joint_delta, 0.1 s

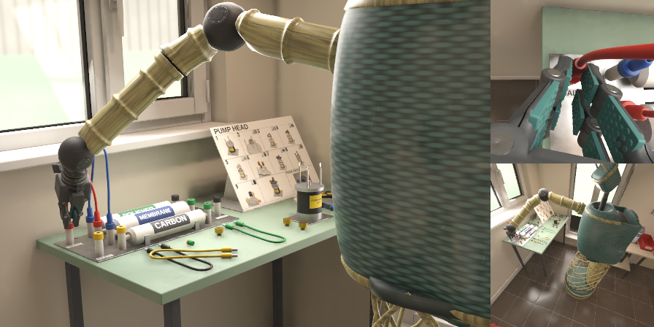R joints 106 4 30 69 91 45 -80, 1003 -96 869, 48 -28 -83, -50 -87 1, 13. Torso joints 691. Base. Camera -200 1024 1316, 49 -85 -19, -87 -50 -2

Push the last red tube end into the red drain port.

R477501505479513498478487 T499 B500500500
